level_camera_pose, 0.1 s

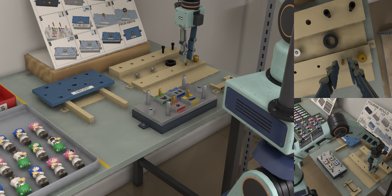R 159 579 1399, 0 100 0, 73 0 68, 26. Base. Camera 1436, 1 48 88, 100 -2 0
R540645600500600500573500568026 B500500500

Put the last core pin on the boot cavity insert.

R540647600499600500573500568026
